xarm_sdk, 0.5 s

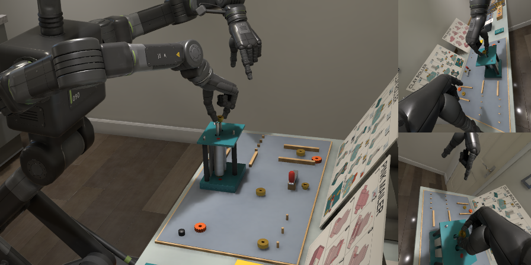R 482 18 197, 0 -1 -100, 63 78 0, 7, tips 15 32 124, 16 61 125, 7 46 63, -10 42 56, -22 42 51. L 482 241 245, -1 0 -100, -64 77 0, 72, tips 15 12 123, 15 -106 124, 6 -43 74, -10 -40 66, -21 -39 60. Base. Camera 895 -1253 821, -31 84 -45, 94 32 -6
right.set_servo_cartesian([482.1, 18.2, 197.5, -179.9, 0.3, 140.8])
right.set_gripper_position(59)
right.move_thumb(15.2, 31.7, 123.9)
right.move_index(15.7, 61.1, 125.0)
right.move_middle(6.9, 45.6, 62.6)
right.move_ring(-9.9, 42.2, 56.1)
right.move_little(-21.9, 41.7, 50.9)
left.set_servo_cartesian([481.9, 241.2, 244.8, 179.9, -0.4, -140.2])
left.set_gripper_position(638)
left.move_thumb(15.4, 12.5, 123.0)
left.move_index(15.3, -105.8, 123.6)
left.move_middle(6.4, -43.4, 74.5)
left.move_ring(-10.1, -40.4, 66.3)
left.move_little(-21.1, -39.4, 59.8)
base.move(0.0, 0.0, 0.0)

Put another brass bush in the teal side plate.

right.set_servo_cartesian([482.2, 17.1, 190.1, -180.1, 0.7, 140.8])
right.set_gripper_position(0)
right.move_thumb(17.2, 43.7, 120.9)
right.move_index(17.6, 48.7, 121.0)
right.move_middle(6.9, 45.6, 62.5)
right.move_ring(-10.0, 42.4, 56.0)
right.move_little(-21.6, 41.7, 50.8)
left.set_servo_cartesian([481.8, 241.2, 244.8, 180.0, -0.4, -140.2])
left.set_gripper_position(640)
left.move_thumb(15.4, 12.5, 123.1)
left.move_index(15.4, -106.1, 123.9)
left.move_middle(6.4, -43.5, 74.6)
left.move_little(-20.8, -39.4, 60.0)
base.move(0.1, -0.1, 0.0)
